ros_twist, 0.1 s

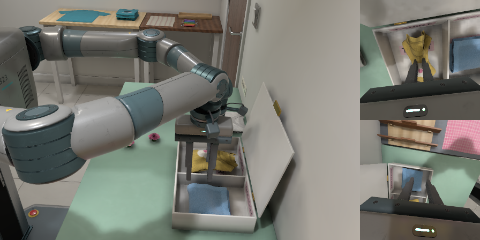R 682 -220 181, 0 0 -100, -100 0 0, 41. L 730 17 52, 0 0 -100, 0 -100 0, 14. Base. Camera 639 -818 723, -2 84 -54, 100 4 4

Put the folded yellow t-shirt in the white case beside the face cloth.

right_twist: {linear: {x: 0.000, y: 0.000, z: 0.000}, angular: {x: 0.00, y: 0.00, z: 0.00}}
right_gripper: {position: 0.041}
left_twist: {linear: {x: -0.032, y: 0.000, z: -0.018}, angular: {x: 0.00, y: 0.00, z: 0.00}}
left_gripper: {position: 0.008}
cmd_vel: {linear: {x: 0.000, y: 0.000}, angular: {z: 0.00}}
